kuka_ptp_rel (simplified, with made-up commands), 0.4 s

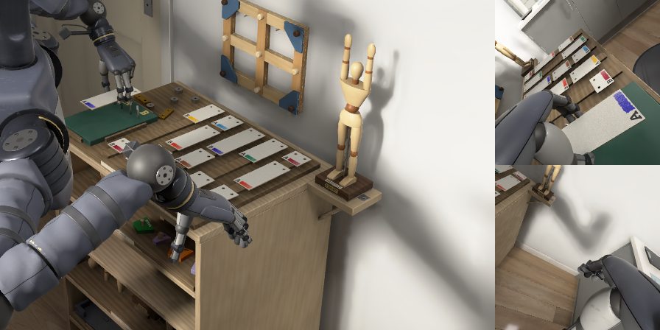R joints 108 108 -83 137 -83 74 -169, 341 -360 257, 0 0 -100, 94 34 0, 96, tips 15 -12 123, 21 106 124, 4 106 125, -13 107 122, -28 104 102. L joints 72 115 -93 99 135 -65 -92, 267 536 98, 0 0 -100, -50 86 0, 51, tips 15 -13 124, 24 -79 125, 6 -79 126, -10 -42 56, -22 -41 51. Torso joints 644. Base. Camera 126 -1453 1109, 21 82 -53, 97 -23 4

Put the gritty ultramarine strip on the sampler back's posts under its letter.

R: PTP_REL {A1 -0.02, A2 0.02, A3 -0.04, A4 -0.05, A5 0.00, A6 -0.04, A7 -0.07}
L: PTP_REL {A1 0.60, A2 2.07, A3 -3.85, A4 -4.01, A5 1.60, A6 -2.44, A7 -7.32}
L: GRIP(36.9)
